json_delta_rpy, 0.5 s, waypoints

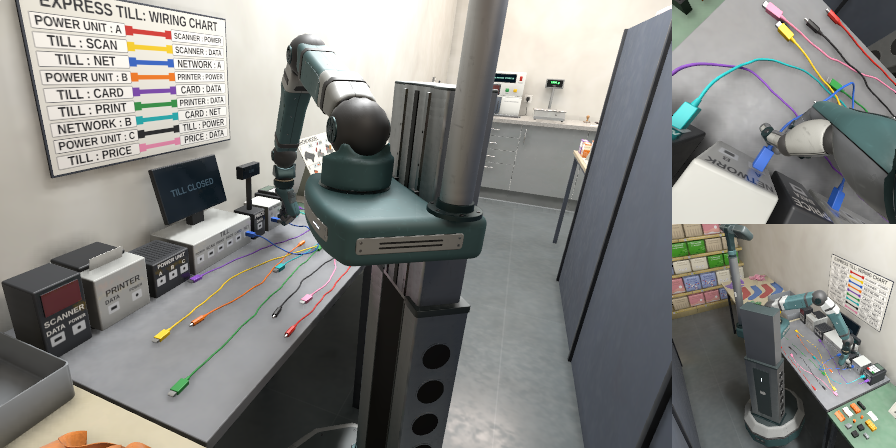R 142 -557 842, 42 -43 -80, -55 58 -60, 0, tips 53 55 112, 20 45 119, 5 37 70. Base. Camera 291 746 1343, -24 -90 -36, -97 24 5

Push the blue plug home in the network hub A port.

{"arm": {"position": {"x": -5.5, "y": 7.5, "z": 0.7}, "rotation": {"roll": -0.8, "pitch": 0.0, "yaw": 0.7}, "thumb": {"thumb_x": -0.3, "thumb_y": 0.3, "thumb_z": -0.1}, "index": {"index_x": -0.1, "index_y": -7.8, "index_z": -2.9}, "middle": {"middle_x": 0.3, "middle_y": 0.8, "middle_z": 0.5}}, "base": {"forward": 0.4, "left": 0.0, "turn_left": 0.1}}
